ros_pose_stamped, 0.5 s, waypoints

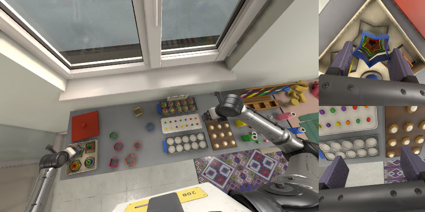R 320 -340 236, 0 0 -100, 0 -100 0, 94. L 299 543 59, 20 14 -97, 58 -82 0, 64. Head -12 69. Camera 215 -11 839, 36 -7 -93, -20 -98 0
right_pose: {position: {x: 0.3198, y: -0.3399, z: 0.2358}, orientation: {x: 1.000, y: 0.000, z: 0.000, w: 0.000}}
right_gripper: {position: 0.0940}
left_pose: {position: {x: 0.2988, y: 0.5428, z: 0.0593}, orientation: {x: -0.946, y: -0.299, z: -0.115, w: 0.037}}
left_gripper: {position: 0.0637}
head: {pan: -0.202, tilt: 1.200}

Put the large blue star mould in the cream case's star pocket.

left_pose: {position: {x: 0.2987, y: 0.5421, z: 0.0402}, orientation: {x: -0.947, y: -0.299, z: -0.115, w: 0.038}}
left_gripper: {position: 0.0621}
head: {pan: -0.204, tilt: 1.200}
